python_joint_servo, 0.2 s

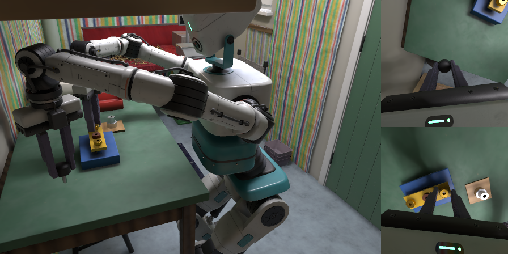R joints 112 20 -94 79 -70 98 -97, 494 -81 85, 0 0 -100, -39 -92 0, 38. L joints 125 28 -115 58 119 -100 -31, 559 261 145, 0 0 -100, -83 -55 0, 35. Torso joints 214. Base. Camera 429 913 561, -25 -85 -46, -96 27 1
right.servo_j([1.954, 0.343, -1.641, 1.376, -1.230, 1.703, -1.696])
right.gripper.move(0.038)
left.servo_j([2.173, 0.495, -2.005, 1.010, 2.082, -1.750, -0.541])
left.gripper.move(0.035)
torso.move(0.214)
base.move(0.000, 0.000, 0.000)

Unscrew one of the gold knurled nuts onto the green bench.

right.servo_j([1.981, 0.338, -1.685, 1.375, -1.195, 1.675, -1.190])
left.gripper.move(0.024)
